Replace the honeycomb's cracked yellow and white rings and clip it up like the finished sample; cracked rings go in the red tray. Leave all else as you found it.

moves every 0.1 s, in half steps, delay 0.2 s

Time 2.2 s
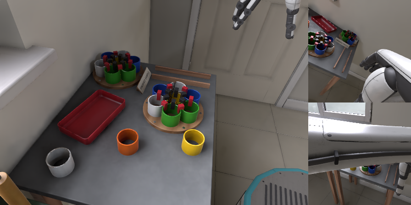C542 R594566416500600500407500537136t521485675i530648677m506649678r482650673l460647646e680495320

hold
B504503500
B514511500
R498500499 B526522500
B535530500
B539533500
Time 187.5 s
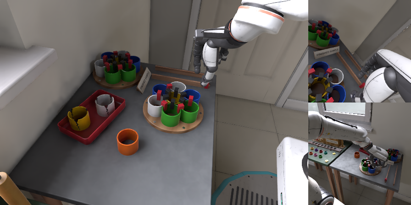C542 R547595391498600505489495599023t521536676i521598678m509562605r486557594l470555584e645496316

R537538551501538498500
R534540543503538499500
R527536532503536497500
R518526521503528497500
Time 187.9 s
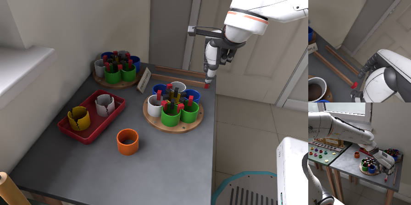C542 R555602402500600505516495599023t521535676i521598678m509562605r486557594l470555585e636495320

hold
hold
R500502500500500500500t500499500i500501500
R502516501t500504500i500495500
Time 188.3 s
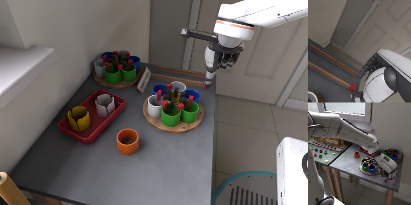C542 R557605405502600506528494596023t521535676i521598678m509562605r486557594l470555585e631495323

R503530499t500510501i500490501
R503534499i500489500
R502530501t500502500i500496500
R502520501t500506498i501492498m500500499r500500499l501500499
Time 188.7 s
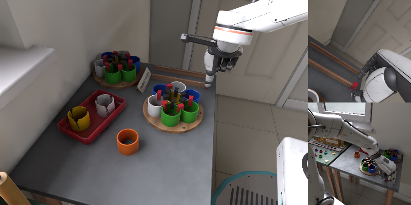C542 R557611405502600506528494596010t521544677i522589678m509562605r486557594l470555585e629495324

R503512499t500502500i500498500m499500500r499500500l501500500
R500504500t500504499i500496499l500500499
Rt501511497i502490497m500500496r500500497l500501497
Rt500500501i500500501m500500501r500500501l500500501
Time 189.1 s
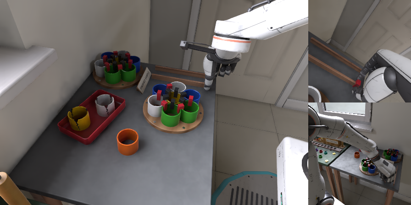C542 R557614405502600506528494596005t522547676i522586678m509562605r486557593l470555584e627495325

Rt500502500i500498500m501500500r501500500l501500500
Rt501510497i501491497m500500498r500501498l501500498
Rt502522493i504478492m500500495r500500496
Rt502521493r500500496l501501496
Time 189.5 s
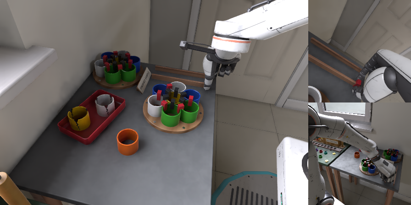C542 R557614405501600506528494596001t522550675i523582677m509562603r486558591l470556582e627495325

Ri503480493m500500495r500500496l501501496
Rm500500496r500500496
R501498498m500500496r500501496l500501497
R501488498m500500496r500501496l500501497
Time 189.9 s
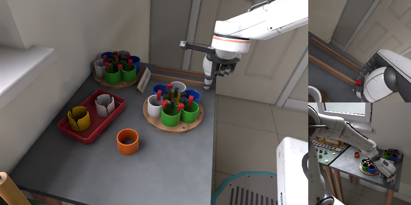C542 R557614405501600506528494596000t522551676i523581677m509562598r486557587l470557578e627495325

R502474501500498500500
R502452501500490500500m500500496r499501496l500501497
R500438500500482500500m500500496l500501497
R492448493500474500500
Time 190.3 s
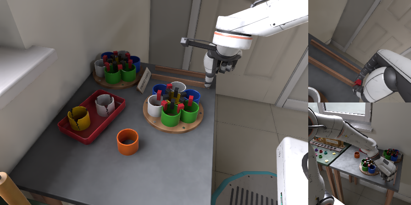C542 R557608405501600506525494597000t522551676i523581677m509562594r486558583l470558575e631495323

R484466484500466500500m500501497r500502498
R477476475500464500500
R470474471500464500500
R464474469500464500500
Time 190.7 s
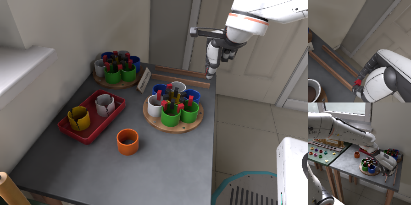C542 R554600401500600506503494600000t522551676i523581677m509563590r486560580l469559573e640495318

R465478467497464501500
R465482467497464501500
R463486466499464502500
R464492464499464502500
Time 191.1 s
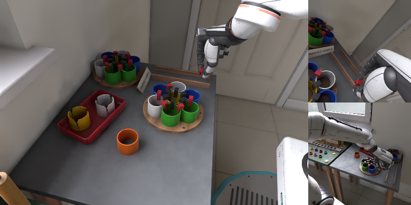C542 R546595394499600506475494597000t522551676i523581677m509563589r486560580l469559573e646496315

R464496464497464501500
R461498465497464501500
R463502466499464502500
R470512471499462504500
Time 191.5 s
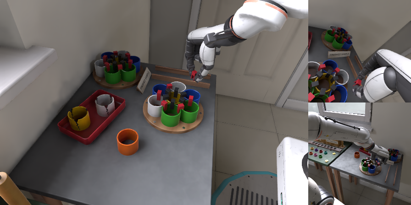C542 R538594387498600506450494586000t522551676i523581677m509563589r486560580l469559573e648496315

R479518480497466503500
R490512492497480501500
hold
hold
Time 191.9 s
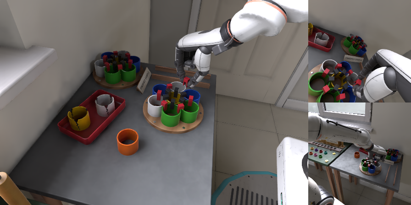C542 R533596382497600505431494573000t522551676i523581677m509563589r486560580l469559573e647496315

R502502501499500502500
R500506500
R500508500
R500510500
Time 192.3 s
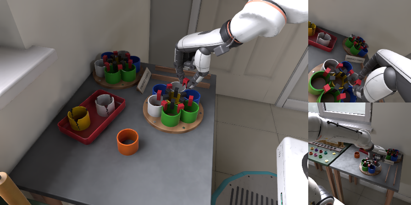C542 R533597382496600505431494572000t522551676i523581677m509563589r486560580l469559573e647496315

R502512501
R502512501
R500510500
R500510500
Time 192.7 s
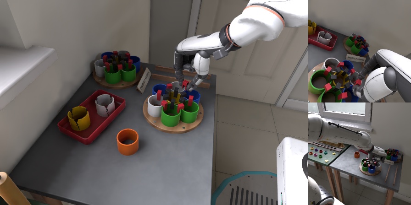C542 R533599382496600504431494572000t522551676i523581677m509563589r486560580l469559573e646496315

R500510500
R502510501
R502512501
R502514501
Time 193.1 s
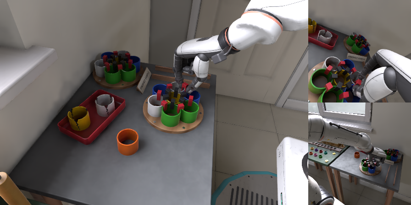C542 R533602382496600504431494572000t522551676i523581677m509563589r486560580l469559573e645496316

R502516501
R502516501
R502516501
R502516501
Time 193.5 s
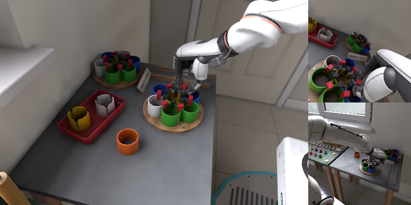C542 R533604382496600505431494572000t522551676i523581677m509563589r486560580l469559573e644496316

R503516499
R503516499
R503516499
R500500500500500500500
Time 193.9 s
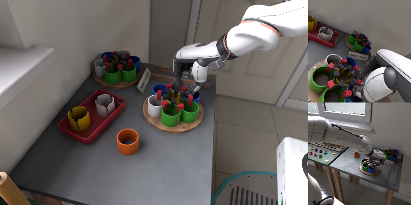C542 R533605382495600505431493572000t522551675i523581677m509563589r486560580l469559573e643496317

R502500501
hold
hold
hold
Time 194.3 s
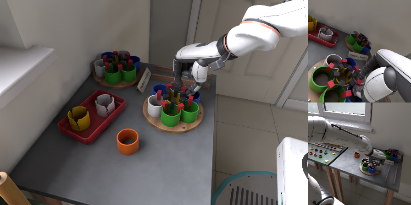C542 R533605382495600505431493572000t521551675i523581677m509563589r486560580l469559573e644496316

hold
Ri503482493r499501499l500501500
Rt501509497i501491497
R502502501498500499500t500499500i500500501r500499500l500499500
Ri500501500r501499500l500499500
Rt500498500i500501500
Rt500498500i500502499l501500500
hold
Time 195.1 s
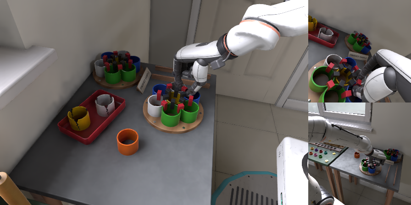C542 R533605382495600504431494572003t521549676i523583678m509563589r486560580l468559572e643496316

hold
Rt500499500i499501500m500500503r500499502l500499502
R500492500t500496501i499504501m500500506r500496504l501498505
R500484500t500497501i499503501m500499505r499498508l500498504
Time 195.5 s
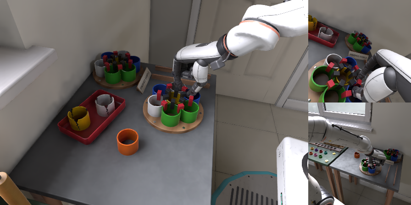C542 R533605382496600504431494572005t521547676i523585677m509563590r487559580l469558573e643496316

R500466500500498500500t500492501i499508501m499499510l501498507
R500444500501496498500t500488500i499512500m499501506r500500504l500499505
R503432503499492497500t500484500i499516500m499501506r500500503l501500504
R504434506496490499500t500482500i500517500m500500503r500500503l501500502
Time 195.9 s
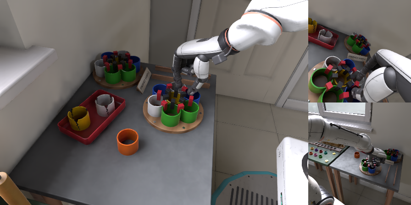C542 R533598382496600504430494571017t521539677i521594678m509562600r486557588l469556580e646496315

R507432511496488499500t500487500i500513500m500500503r500500503l501500503
R511424517497488497500m500500503r500500503
R526436534499488497500m500499503r500500503l500500502
R544470555499488497500m500499502
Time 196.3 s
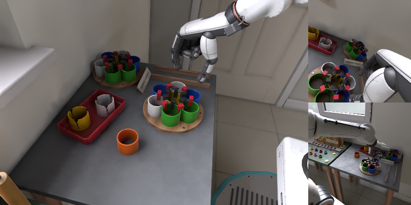C542 R534583384497600502424496565043t521522677i521611678m509563603r486557592l470556584e650497311

R555496568497488497500
R559502575497488497500
R553502567499488497500
R544500555499488497500
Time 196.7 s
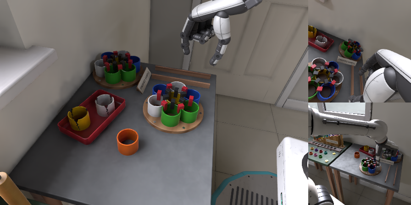C542 R545579398498600500419498558044t521521677i521612678m509562605r486557593l469556584e646497309

R530500536
R514500515501496498500
hold
hold
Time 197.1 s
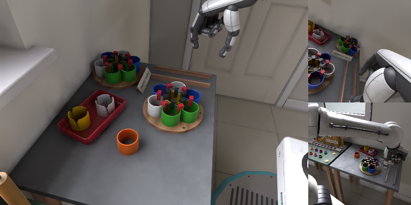C542 R552579406499600499415500553044t521521677i521612678m509562605r486557593l469556584e642496310

hold
hold
hold
hold
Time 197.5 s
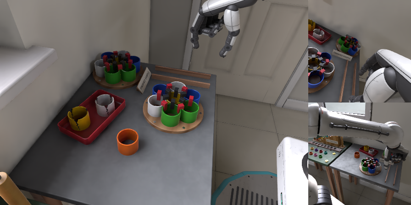C542 R552579406499600500415500553044t521521677i521612678m509562605r486557593l469556584e642496310

hold
hold
hold
hold
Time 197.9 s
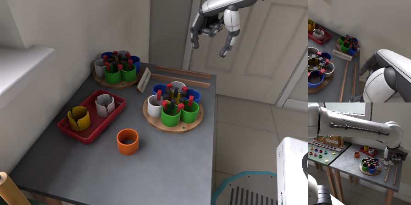C542 R552579406499600500415500553044t521521677i521612678m509562605r486557593l469556584e642496310

hold
hold
hold
hold
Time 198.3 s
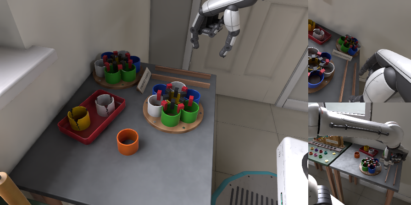C542 R552579406499600500415500553044t521521677i521612678m509562605r486557593l469556584e642496310

done
